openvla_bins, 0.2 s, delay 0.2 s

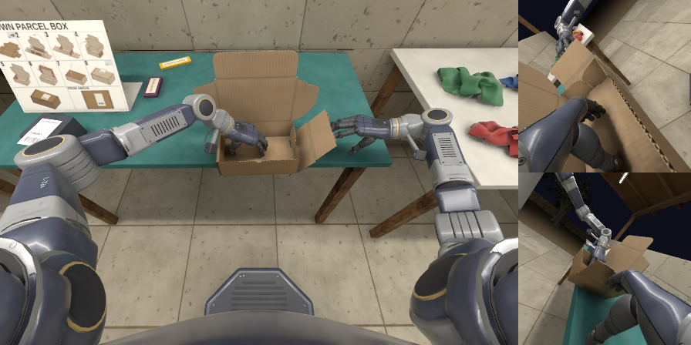R 260 -89 665, -54 36 76, -82 -42 -39, 95, tips 15 -8 124, 21 102 125, 4 102 125, -13 102 122, -28 101 104. L -39 -68 716, 0 43 90, -100 4 -1, 85, tips 15 3 125, 21 -98 126, 4 -96 125, -13 -97 122, -28 -98 106. Base. Head 0 58. Camera 1368, 0 -53 -85

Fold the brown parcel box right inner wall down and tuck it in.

111 124 123 130 105 130 255 128 128 128 128 128 128 128 128 128 128 128 128 128 128 128 128 128 128 128 128 128 185 128 129 128 128 129 129 128 128 128 128 128 128 128 128 128 128 128 128 128 128
